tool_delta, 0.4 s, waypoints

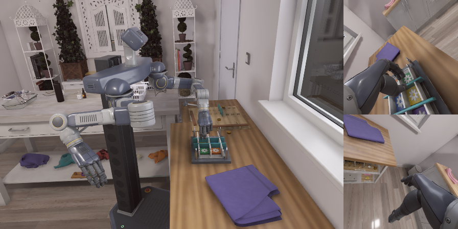R -328 552 726, 0 100 0, 79 0 -61, 96, tips 15 -12 123, 21 106 124, 4 106 125, -13 107 122, -28 104 102. L 138 640 1153, 2 100 -2, 2 2 100, 15, tips 15 -32 124, 24 -62 125, 6 -62 125, -10 -40 64, -22 -39 56. Base. Camera 755, -2 40 92, 100 5 0

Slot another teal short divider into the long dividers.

R500500500 L500499465500500500501t500500500i500500500m500500500r500500503l500500503 B500500500
